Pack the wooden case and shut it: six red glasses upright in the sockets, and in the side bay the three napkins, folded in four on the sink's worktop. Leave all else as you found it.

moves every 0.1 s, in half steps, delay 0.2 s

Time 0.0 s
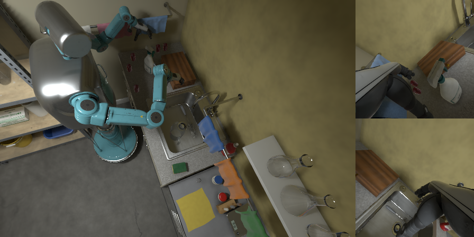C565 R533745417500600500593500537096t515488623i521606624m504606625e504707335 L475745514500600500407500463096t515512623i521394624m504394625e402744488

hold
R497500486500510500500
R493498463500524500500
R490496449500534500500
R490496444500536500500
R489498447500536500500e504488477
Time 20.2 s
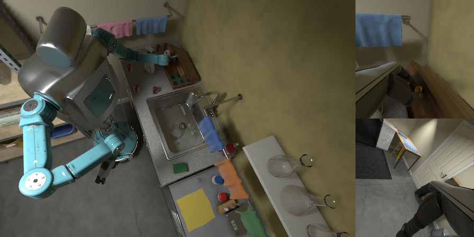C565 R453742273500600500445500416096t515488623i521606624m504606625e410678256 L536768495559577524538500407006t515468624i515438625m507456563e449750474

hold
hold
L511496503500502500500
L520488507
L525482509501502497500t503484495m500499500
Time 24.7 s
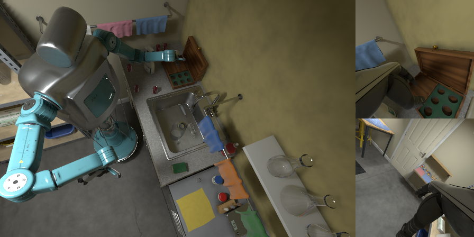C565 R438738267500600500412500453096t515488623i521606624m504606625e398673253 L542756474533594503498503400022t515479624i515427626m507456575e465748465

R477494492500520500500 L447532454502522520500t500507500i500493500e458526445
R477494492501522502500 L447534458503522517500t500502500i500498500e450520473
R479496491501522502500 L446538461504524516500t500507500i500493500e444518490
R483498494500516500500 L445540462503524514500t500503500i500498500e440516499
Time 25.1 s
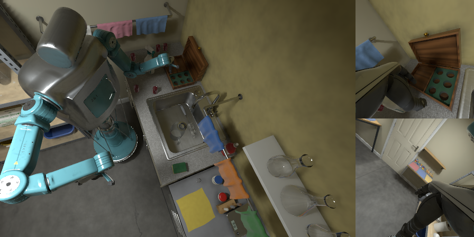C565 R434737265501600500405501468096t515488623i521606624m504606625e393674253 L530762463517599498482501402031t515485625i515422626m507456575e458756447

R491498496498508501500 L446540464502524512500t500508500i500492500e438512504
L447540466502524512500t500503500i500497500
R500500500500500500500 L447542466504522511500t500507500i500492500
L458536470503518510500t500506500
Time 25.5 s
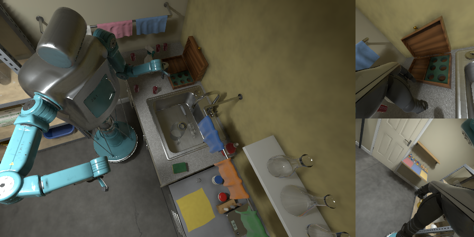C565 R430737264500600500402500479096t515488623i521606624m504606625e389675252 L518770454507600498465501406039t515490625i515416626m507456575e445760446

R500500500 L477518483t500505500
hold
hold
hold
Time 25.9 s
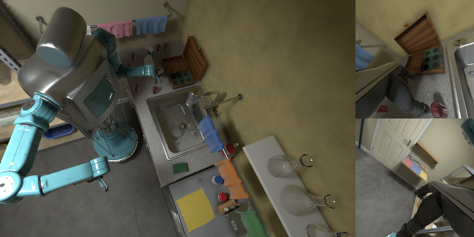C565 R430737264500600500402500479096t515488623i521606624m504606625e389675252 L509776449500600500453500412050t515498625i515409626m507456575e435761446

hold
hold
Lt500501500i501498500m499501503
Lt500505500i502493500m499498519
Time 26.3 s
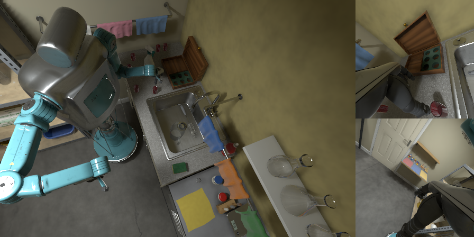C565 R430737264500600500402500479096t515488623i521606624m504606625e389675252 L509776449500600500453500411051t515498625i515409626m507456575e435761446

Lt500510499i504489499m498478540
Lt500512498i505489498m498453546
L500500500500502500500t500510499i504492499m499441532
Lm500460512
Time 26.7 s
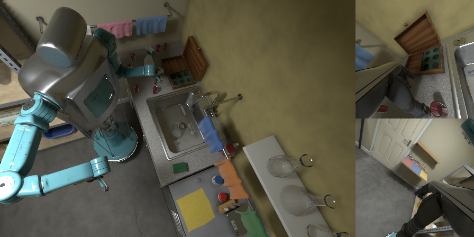C565 R430737264500600500402500479096t515488623i521606624m504606625e389675252 L509776449500600500453500411060t515503625i517402626m505454594e435761446

Lm500477501
hold
hold
L493522495500496500500t500492502i500508502m500504500
